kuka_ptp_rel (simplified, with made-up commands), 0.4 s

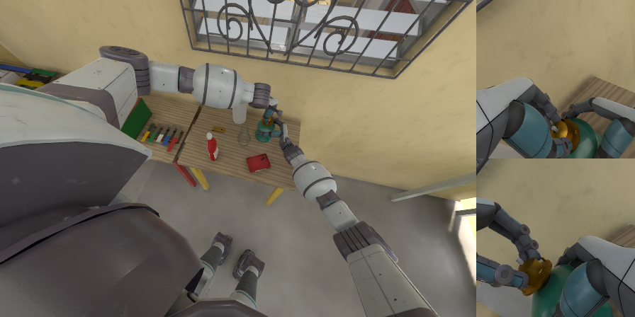R joints 48 13 -66 62 9 7 108, 725 205 83, 4 96 -27, 100 -4 -2, 98, tips 20 -6 154, 30 113 154, 5 111 154. L joints 77 49 -90 100 31 -57 71, 721 211 163, -1 2 -100, -100 -1 1, 27, tips 32 -35 153, 30 -86 154, 9 -79 153. Torso joints 529. Base. Camera 129 35 835, 39 24 -89, 52 -85 0

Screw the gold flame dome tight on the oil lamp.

R: PTP_REL {A1 -0.15, A2 -0.03, A3 0.15, A4 0.25, A5 -0.10, A6 -0.27, A7 -0.19}
R: GRIP(82.2)
R: SET_thumb({thumb_x 1.2, thumb_y -0.7, thumb_z 0.0})
R: SET_index({index_x 1.3, index_y -1.4, index_z -0.2})
L: PTP_REL {A1 0.10, A2 0.26, A3 -0.20, A4 0.24, A5 -0.02, A6 0.17, A7 0.21}
L: GRIP(13.3)
L: SET_thumb({thumb_x 4.3, thumb_y 0.2, thumb_z 0.7})
L: SET_index({index_x -0.4, index_y 0.9, index_z -0.3})
L: SET_middle({middle_x -0.1, middle_y 0.0, middle_z 0.2})
SET_base({forward -0.1, left -0.2, turn_left -0.02})
